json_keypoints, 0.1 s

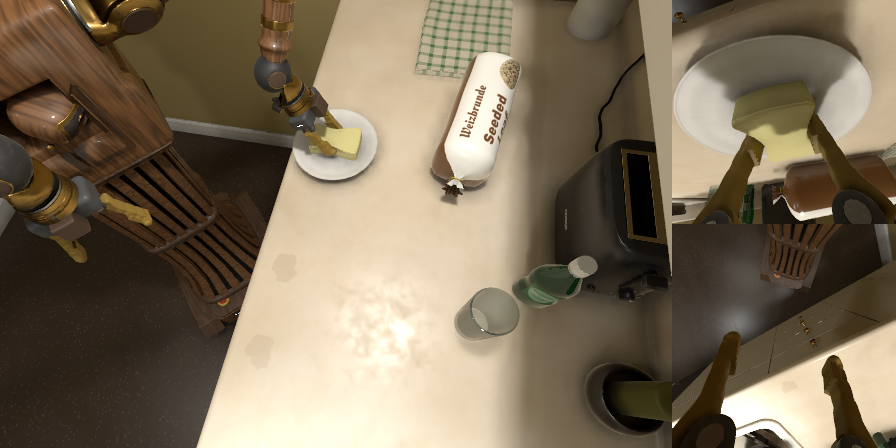R 364 20 205, 0 0 -100, 0 100 0, 100. L 295 471 31, 33 33 -88, -71 71 0, 49. Camera 767 251 730, -37 15 -92, 53 84 -8
{"right": {"points": [364.5, 20.7, 324.8, 364.3, -39.6, 204.9, 364.1, 80.4, 204.7]}, "left": {"points": [255.8, 430.5, 137.0, 271.2, 495.0, 31.2, 319.7, 446.3, 30.9]}}

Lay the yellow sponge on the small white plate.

{"right": {"points": [364.5, 20.8, 324.7, 364.4, -39.4, 204.9, 364.3, 80.6, 204.6]}, "left": {"points": [256.2, 430.3, 136.9, 272.4, 493.6, 31.0, 318.8, 447.0, 30.7]}}
